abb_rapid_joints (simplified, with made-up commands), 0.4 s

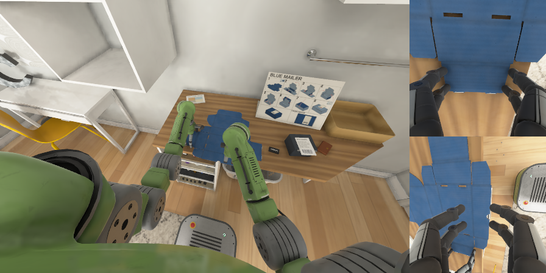R joints -29 -36 95 48 30 -116 -114, 469 -57 106, 27 0 -96, -96 0 -27, 44, tips 18 -30 146, 18 30 147, -18 30 147, -18 -30 147. L joints 4 15 35 50 45 -124 39, 583 203 14, 1 1 -100, -100 0 -1, 111, tips 18 63 147, 18 -64 146, -18 -62 146, -18 57 146. Torso joints 713. Base. Camera 102 -33 735, 57 17 -80, 24 -97 -3
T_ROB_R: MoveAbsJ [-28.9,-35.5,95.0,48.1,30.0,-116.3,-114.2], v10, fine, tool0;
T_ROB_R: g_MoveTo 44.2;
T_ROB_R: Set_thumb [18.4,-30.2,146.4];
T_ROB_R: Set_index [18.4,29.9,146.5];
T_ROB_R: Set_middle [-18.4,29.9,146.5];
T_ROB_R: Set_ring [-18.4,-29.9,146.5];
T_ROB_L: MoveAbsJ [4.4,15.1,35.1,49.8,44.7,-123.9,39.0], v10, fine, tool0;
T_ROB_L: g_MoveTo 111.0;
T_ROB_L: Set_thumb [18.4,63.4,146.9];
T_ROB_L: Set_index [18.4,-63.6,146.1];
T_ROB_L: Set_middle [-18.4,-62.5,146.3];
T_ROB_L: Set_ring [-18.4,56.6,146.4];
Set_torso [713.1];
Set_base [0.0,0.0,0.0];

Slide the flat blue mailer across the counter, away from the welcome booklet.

T_ROB_R: MoveAbsJ [-29.0,-35.2,95.0,47.8,30.0,-116.4,-114.1], v10, fine, tool0;
T_ROB_R: g_MoveTo 44.3;
T_ROB_R: Set_index [18.4,29.7,146.6];
T_ROB_R: Set_middle [-18.4,29.7,146.6];
T_ROB_R: Set_ring [-18.4,-29.7,146.6];
T_ROB_L: MoveAbsJ [4.5,14.7,35.6,49.8,44.7,-124.1,39.1], v10, fine, tool0;
T_ROB_L: g_MoveTo 106.9;
T_ROB_L: Set_thumb [18.4,63.2,147.7];
T_ROB_L: Set_index [18.4,-60.0,147.1];
T_ROB_L: Set_middle [-18.4,-59.8,147.3];
T_ROB_L: Set_ring [-18.4,60.2,147.5];
Set_base [-0.1,0.0,0.0];
